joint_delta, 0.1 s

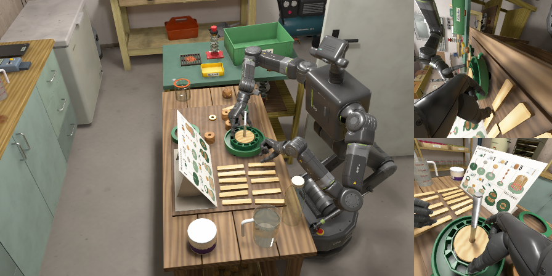R joints 93 62 -86 125 71 -50 64, 453 -119 102, -11 42 -90, 97 25 0, 71, tips 15 -12 123, 15 105 124, 6 43 74, -10 40 66, -22 39 59. L joints 40 39 -33 131 66 -70 -61, 427 69 70, 64 -20 -74, 30 95 0, 16, tips 15 -25 125, 15 -69 125, 6 -44 74, -10 -41 66, -22 -39 60. Torso joints 196. Base. Camera 1033 1177 1286, -22 -72 -66, -95 32 -4

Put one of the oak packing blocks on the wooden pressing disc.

R509517512434586508390501t500500500i500500500m500500500r500500500l500500500 L500500500499500500500499t500500500i499500501m500500500r500500500l500500500 B500500500
